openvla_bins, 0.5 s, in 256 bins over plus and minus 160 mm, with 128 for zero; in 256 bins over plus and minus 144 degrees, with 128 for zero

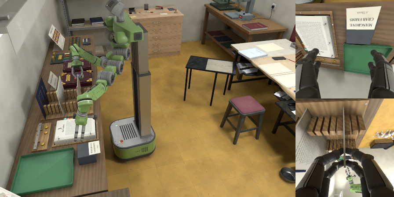R -586 -177 1996, 16 98 -15, 98 -13 16, 0, tips 19 -7 145, 18 7 146, -18 7 145, -18 -6 145. L -426 193 1466, -31 71 63, 18 69 -70, 126, tips 18 74 147, 18 -74 147, -18 -74 147, -18 74 147. Base. Camera 1208, -1 -81 -58

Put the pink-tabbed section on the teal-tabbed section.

130 109 103 122 129 127 0 128 128 128 128 128 128 128 128 129 128 128 129 128 128 128 128 128 128 255 128 128 128 128 128 128 128 128 128 128 128 128 128 128 128
